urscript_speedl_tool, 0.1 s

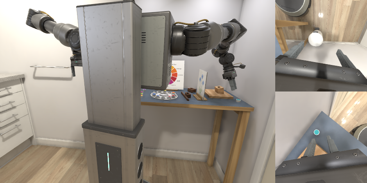R 669 254 951, 25 93 -28, -73 -1 -69, 38. L -446 196 1095, 0 100 0, -95 0 32, 110. Base. Camera 1170, 0 28 96, 100 0 0

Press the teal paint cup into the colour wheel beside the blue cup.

speedl(in_tool([0.036, -0.057, 0.153, -0.08, -0.05, 0.12]), a=5) # right
rq_move(167) # right
speedl(in_tool([0.000, 0.000, 0.000, 0.00, 0.00, 0.00]), a=5) # left
rq_move(0) # left
set_base([0.000, 0.000, 0.00])
